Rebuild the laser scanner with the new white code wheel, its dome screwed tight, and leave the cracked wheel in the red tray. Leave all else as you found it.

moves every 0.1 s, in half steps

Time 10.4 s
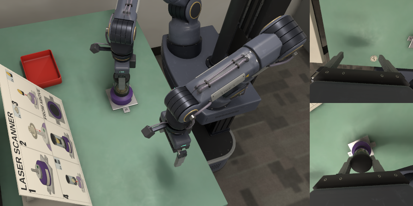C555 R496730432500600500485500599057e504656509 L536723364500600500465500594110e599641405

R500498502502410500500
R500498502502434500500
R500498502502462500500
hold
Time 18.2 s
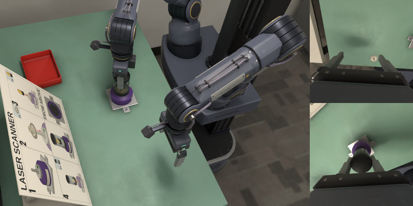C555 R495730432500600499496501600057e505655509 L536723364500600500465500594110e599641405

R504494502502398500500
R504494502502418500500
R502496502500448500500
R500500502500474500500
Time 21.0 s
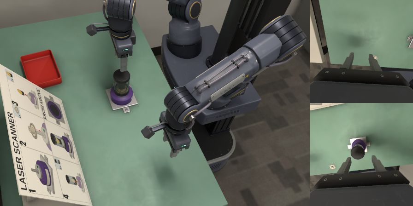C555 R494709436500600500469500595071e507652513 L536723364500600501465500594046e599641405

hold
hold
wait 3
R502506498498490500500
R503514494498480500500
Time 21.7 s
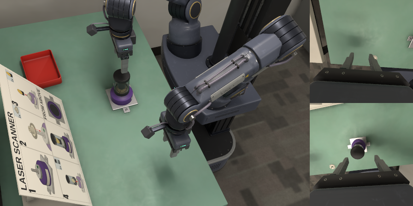C555 R495709435500600500467500594080e507653513 L536723364500600501465500594046e599641405

R503522490500472502500
R505526489500466502500
R507532487500464500500
R505540489500466500500
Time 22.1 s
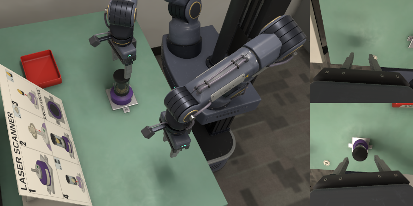C555 R495715433500600500447500585080e505655511 L536723364500600501465500594046e599641405

R503550494498478500500
R502556500
R502552502
R502536502
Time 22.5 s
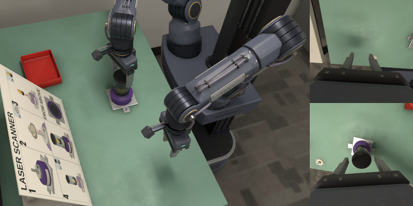C555 R496726432500600499439501579080e502658510 L536723364500600501465500594046e599641405

R502520502
R500512502500500500500
hold
hold
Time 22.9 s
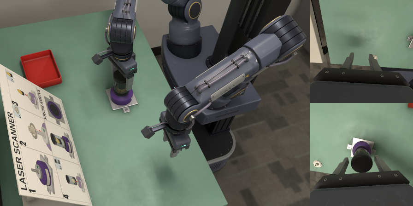C555 R496729432500600500439501579080e501658509 L536723364500600501465500594046e599641405

hold
R502498504500500500460
R502498504500500500460
R502498504500500500460
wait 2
R502500502
hold
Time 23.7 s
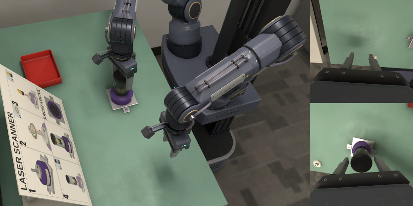C555 R496729432500600500439500579072e501658509 L536723364500600501465500594046e599641405

hold
R502498502500500500460
R502498502500500500490
R502498502500500500490
R502498502500500500490
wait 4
R502496502
R502494502
hold
R502492502
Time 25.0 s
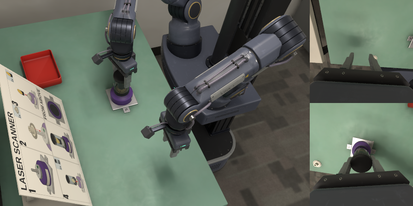C555 R496729432500600500439500579057e501658509 L536723364500600501465500594046e599641405

hold
R502492502
hold
hold
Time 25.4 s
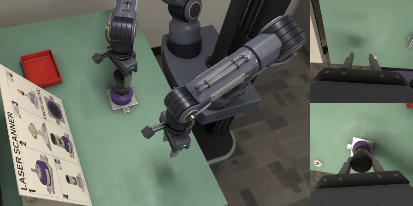C555 R496728432500600500439500579057e501658509 L536723364500600501465500594046e599641405

hold
R500486502
R500470502500502502500
R502448502500512502500
R502434504500526500500
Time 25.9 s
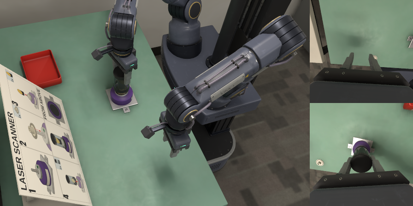C555 R496723432500600500441500581057e503657510 L536723364500600501465500594046e599641405

R499422506500534500500
R499428512500536500500
R495448526500538500500
R489474543500540500500 L500498504
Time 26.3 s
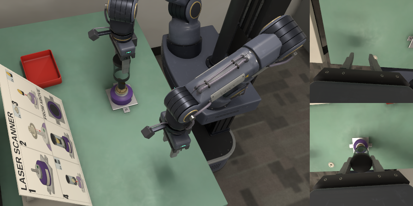C555 R495709434500600500464500593057e507653512 L536723364500600501465500594046e599641405

R484490557500540500500 L494498515
R483496561500538500500 L485498530
R483502561500538500500 L470496553
R483508561502540500500 L455496576
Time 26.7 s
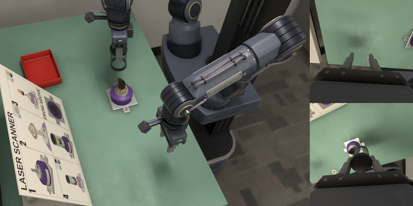C555 R492709445500600500491500600057e510649522 L533723370500600501465500594046e599641405

R483512561502538500500 L448498591
R485516559500538500500 L445498599
R485522559500540500500 L442498602
R486526555500540500500 L443496600
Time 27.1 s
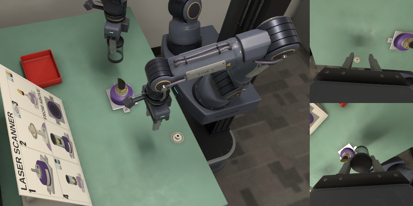C555 R488712457500600500519500598057e514646531 L521722389501600500465500594046e595641404

R486528553500538500500 L443498598
R486530555500538500500 L443496598
R486532557500538500500 L443498600500500502500
R486532555500538500500 L443496598
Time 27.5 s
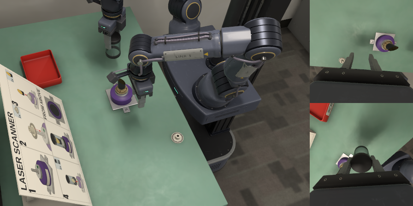C555 R485719468500600500545500589057e518645537 L509722409501600500465500593046e584642402

R486530553500538500500 L443498600
R486530553500538500500 L445502595
R486530555500538500500 L455524582
R486530555500538500500 L467548559
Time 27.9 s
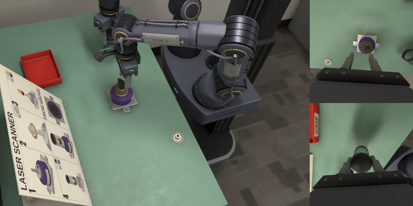C555 R482725479500600500568500574057e522644542 L498723428500600500464501593046e570644405

R486532555502540500500 L484562532
R486532551502538500500 L497558510
R489538545500534502500 L502544500
R492544535500526502500 L502526498
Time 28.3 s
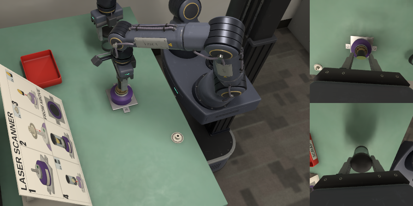C555 R479732488501600500583499555057e524644545 L496734432500600500465500594046e563646405

R495542524500516500500 L502512500
R499534510 L502506500
R502524502500502500500
R502512500 L502500498500498500500
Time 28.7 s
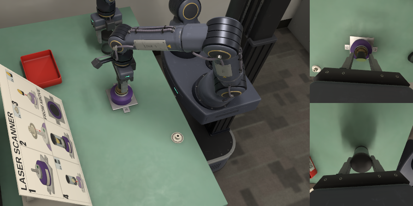C555 R478741492500600500588499547057e522644545 L496737432500600500465500594046e562646405

R500504500
hold
hold
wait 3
R502498498 L502496500
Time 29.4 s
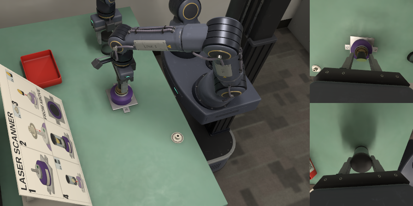C555 R477741492500600500589500547057e521645545 L496737432500600500464500593046e562646405

hold
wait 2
R502500500500500500523 L502500500500500500460
L502500500500500500460
L502500500500500500460
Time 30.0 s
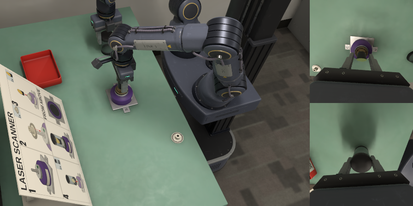C555 R477741492500600500588500547057e521645545 L496737432500600500464500593046e562646405

hold
L502498500500500500466
R502498500
hold
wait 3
